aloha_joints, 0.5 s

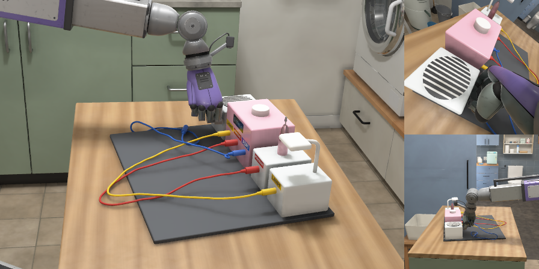R joints 5 82 143 -17 -70 83, 717 -90 42, 10 33 -94, 17 -93 -31, 0, tips 15 44 102, 20 51 101, 7 33 70, -8 29 64, -17 31 56. Torso joints 704. Base. Camera 541 -1441 675, 10 89 -44, 99 -9 4
[0.091, 1.425, 0.143, -0.300, -1.223, 1.448, 0.00, 0.015, 0.044, 0.102, 0.020, 0.051, 0.101, 0.007, 0.033, 0.070, -0.008, 0.029, 0.064, -0.017, 0.031, 0.056, 0.704, 0.000, 0.000, 0.000]

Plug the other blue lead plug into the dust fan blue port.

[0.071, 1.414, 0.123, -0.385, -1.184, 1.497, 0.00, 0.016, 0.034, 0.104, 0.019, 0.063, 0.103, 0.007, 0.033, 0.080, -0.009, 0.029, 0.070, -0.017, 0.032, 0.066, 0.704, 0.000, 0.000, 0.000]
